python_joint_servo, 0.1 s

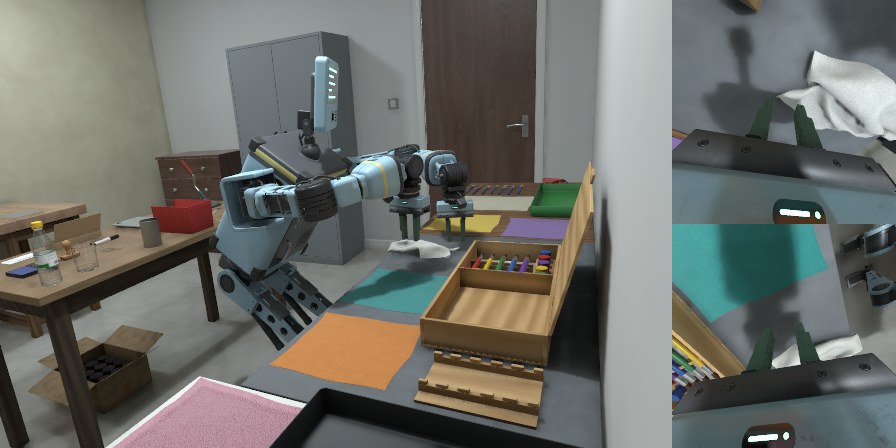R joints 131 30 -85 95 -84 98 -12, 542 -134 100, -1 -1 -100, -97 23 0, 30. L joints 134 8 -102 60 -78 85 -25, 634 47 44, 1 1 -100, -97 -25 -1, 30. Torso joints 275. Base. Camera 965 -1391 495, -46 85 -25, 89 45 -9
right.servo_j([2.291, 0.532, -1.488, 1.650, -1.465, 1.707, -0.207])
right.gripper.move(0.030)
left.servo_j([2.332, 0.131, -1.783, 1.050, -1.360, 1.475, -0.428])
left.gripper.move(0.030)
torso.move(0.275)
base.move(0.000, 0.000, 0.000)

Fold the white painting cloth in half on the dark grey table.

left.servo_j([2.311, 0.123, -1.789, 1.042, -1.373, 1.459, -0.430])
